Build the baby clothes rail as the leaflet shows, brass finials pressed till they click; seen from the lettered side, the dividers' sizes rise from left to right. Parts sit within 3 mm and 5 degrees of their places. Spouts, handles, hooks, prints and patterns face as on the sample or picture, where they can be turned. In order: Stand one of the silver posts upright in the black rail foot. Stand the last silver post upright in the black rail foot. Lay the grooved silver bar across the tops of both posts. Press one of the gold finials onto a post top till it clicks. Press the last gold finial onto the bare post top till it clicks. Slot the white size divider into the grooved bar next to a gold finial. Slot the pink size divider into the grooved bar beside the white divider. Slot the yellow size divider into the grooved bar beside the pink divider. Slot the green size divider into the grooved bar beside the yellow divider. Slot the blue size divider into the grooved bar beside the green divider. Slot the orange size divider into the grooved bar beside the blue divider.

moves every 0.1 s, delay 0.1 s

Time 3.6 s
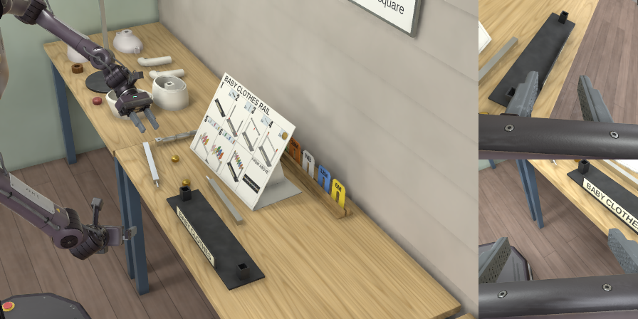C535 R415808600510553584599494491110e363704527 L428798711555550433432480429044e326720770

B543543500
B545545500
B546545500
B545545500
B543543500
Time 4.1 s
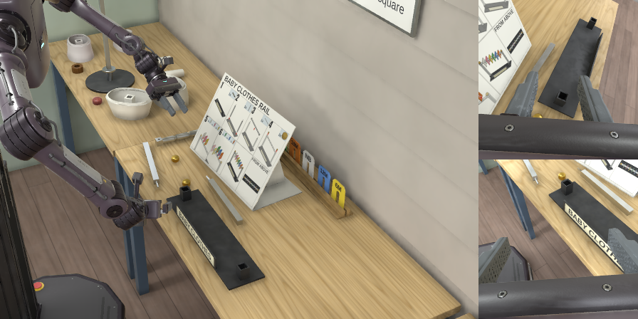C535 R436808627510553584599494491110e383704553 L450798738555550433432480429044e346720796

B540539500
B535534500
B528528500
B521522500
B514514500
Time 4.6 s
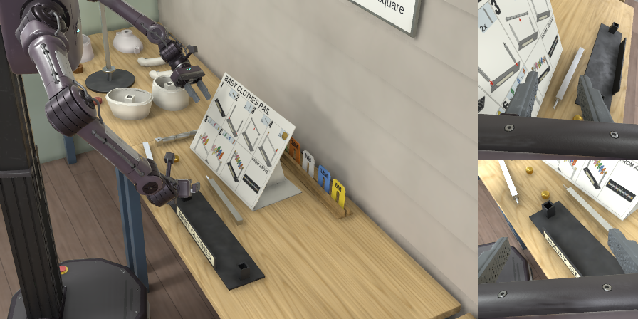C535 R454808649510553584599495491110e401704576 L467798760555550433432480430044e364720819

hold
hold
hold
hold
hold
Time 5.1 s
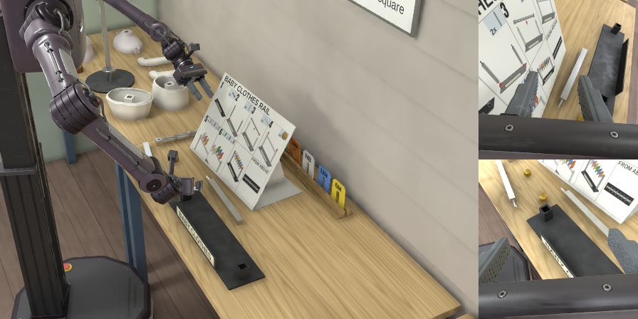C535 R455808651510553584599494491110e404704579 L468797761555550433432480429044e367720823

hold
hold
hold
hold
hold
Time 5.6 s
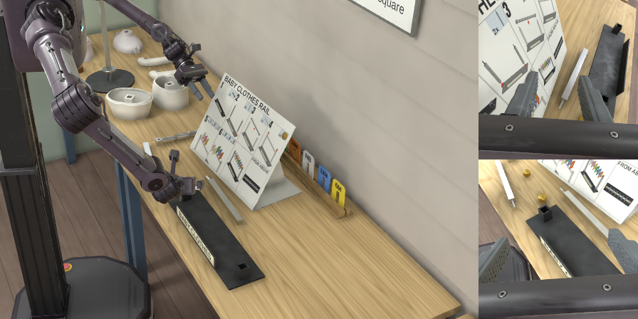C535 R455808651510553584599494491110e405704580 L469798762555550433432480430044e368720823

hold
R500503500e502505501 L499504500e502505499
R500511501e502512501 L500511500e502513499
R499518501e501520501 L500518500e501520499
R499523500e502524502 L499523500e502524498
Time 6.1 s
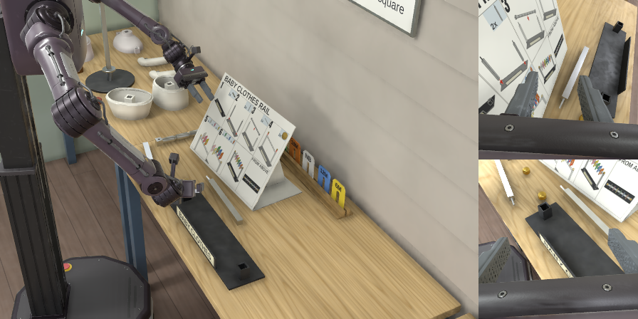C535 R455812651510553584599494491110e405706580 L469801762555550433432480429044e368722823

R499524500e503524502 L498524500e502524498
R499523500e502524502 L498523500e502523498
R499519500e501521501 L499519500e502521499
R498517500e501519500 L499517500e501520500
R499518500e500520500 L499517500e501520500
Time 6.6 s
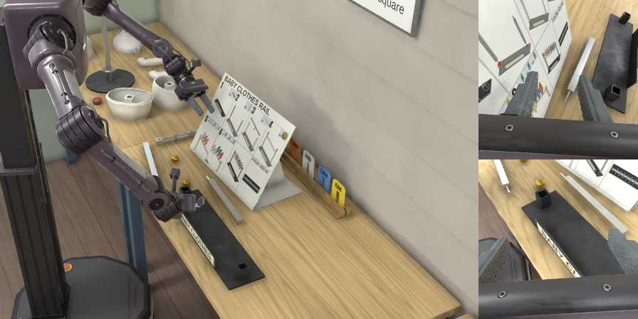C535 R455824651510553584599494491110e405719580 L469814762555550433432480430044e368734822

R499515500e499518499 L499514500e501519501
R499507500e499510499 L499507500e500511501
hold
hold
R499500500
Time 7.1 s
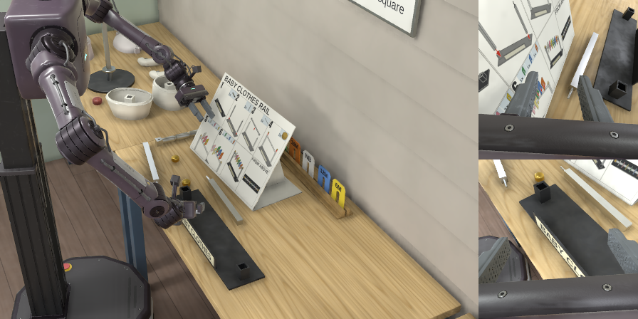C535 R455829651510553584599494491110e404725579 L469819762555550433432480429044e367741823

hold
L500500500
L505506491502502500500
L512513478505504500500
L517519466507505500500
L518524460508506501500
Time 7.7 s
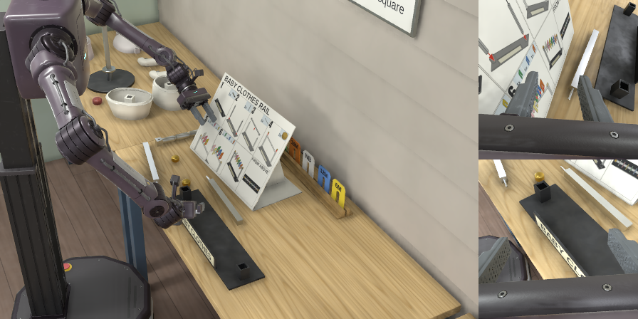C535 R455829651510553584599494491110e405725580 L471822757553552433430483431044e371745820

L515525457508507501500
L512524455508507500500
L510524455508507500500
L509523454508507501500
L508522453508508501500
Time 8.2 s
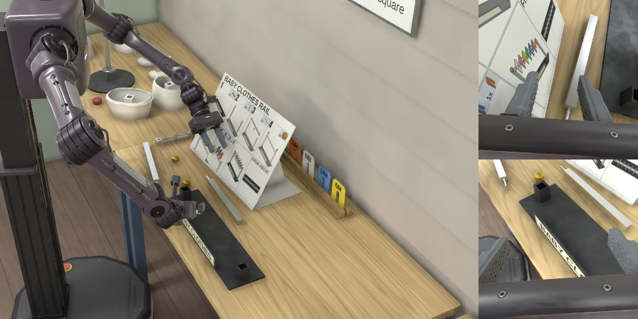C535 R455829651510553584599494491110e404725580 L480836734544562435422491439044e389755806

L507520452508508501500
L505518452509508501500
L503516453509509501500
L501517465507509501500
L500519482505507501500
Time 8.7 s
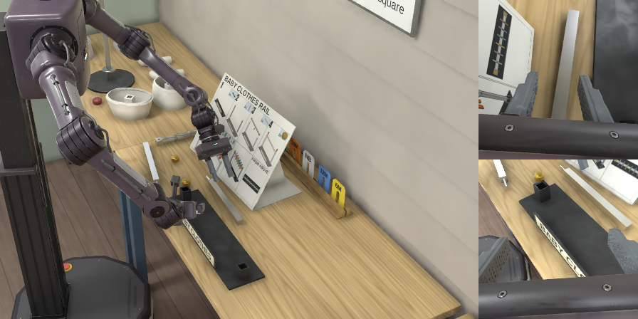C535 R455829651510553584599494491110e404725580 L484847707532573440413498451044e406759784

L499513494503504500500
L498504499
hold
hold
hold
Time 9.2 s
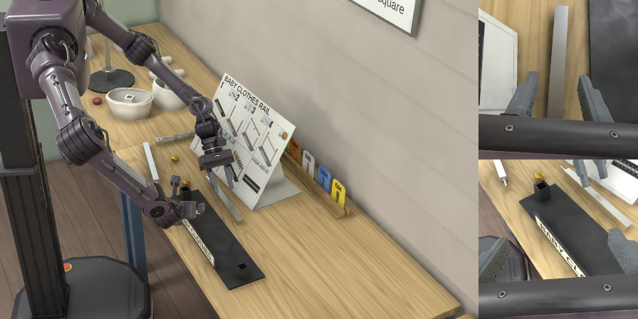C535 R455829651510553584599494491110e404725579 L485853702528576441410500457044e410759775

hold
hold
L498498501
hold
hold
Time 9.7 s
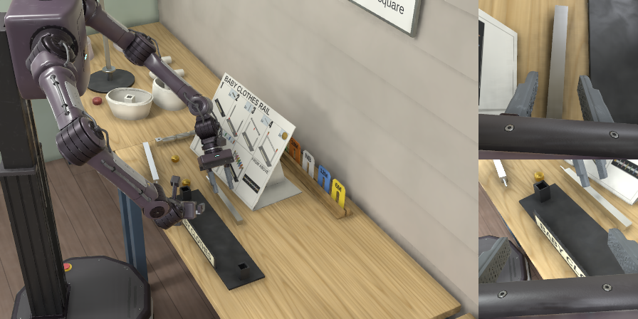C535 R455829651510553584599494491110e404725580 L485853702528576441410500457044e410759775

hold
L500513501501499500500
L500526502
L499526501
L499518501500500500500
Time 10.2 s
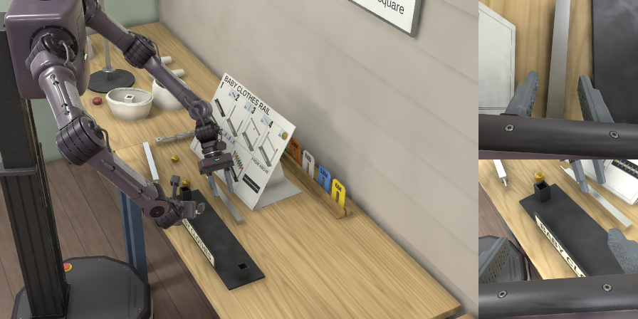C535 R455829651510553584599494491110e404725580 L485859702528577442410500457044e411760770

L499508501
hold
hold
L499499501500500500460
L499499500500500500460
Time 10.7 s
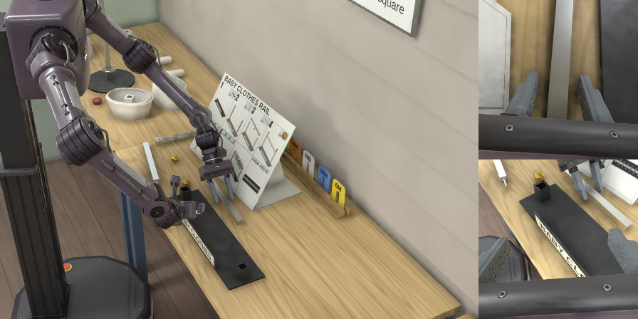C535 R455829651510553584599494491110e404725580 L485864702528577442410500457044e412760764

L498498500500500500460
L498498501500500500460
L498499501500500500472
hold
hold
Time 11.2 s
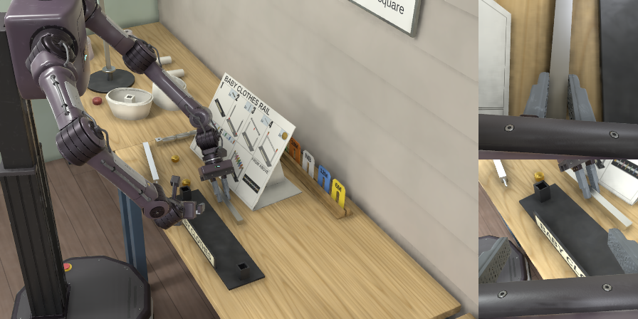C535 R455829651510553584599494491110e404725580 L485864702528577442410500457020e412760763

hold
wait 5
L498484501
L498470501499498501500
L499468501496493504500
L496475501494488508500
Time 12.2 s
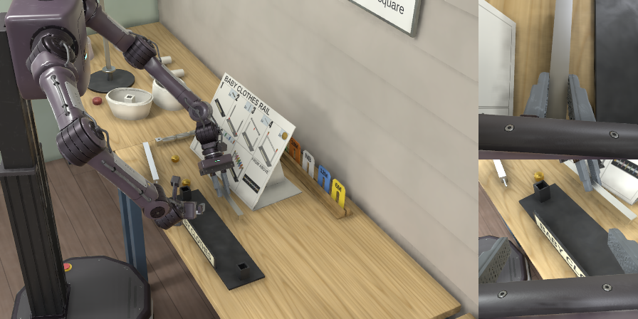C535 R456829651510553584599495491110e404725579 L485856702528577443411498454019e411760771

L495481500494486510500e491506510
L495485499493486511500
L494488499493486511500
L493488500493485510500
L492488500493485510500
